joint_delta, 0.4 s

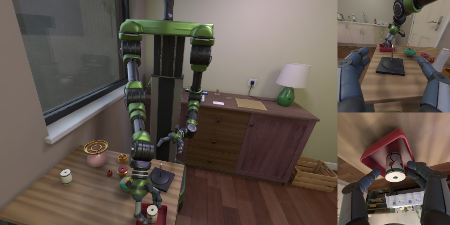R joints -23 48 32 -20 -38 -116, 760 88 810, 13 38 -92, -94 35 1, 58, tips 0 -38 145, 12 37 146, -12 37 146. L joints -2 -34 108 104 -50 -21, 427 105 876, 98 -18 0, -18 -98 0, 105, tips 0 62 146, 12 -61 147, -12 -61 147. Torso joints 597. Base. Camera 1175 179 1420, -91 -11 -41, -14 99 6

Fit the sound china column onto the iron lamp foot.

R501475597528432463501t500500500i500501500m500501500 L500500500500500500501t500500500i500500500m500500500 B500500500
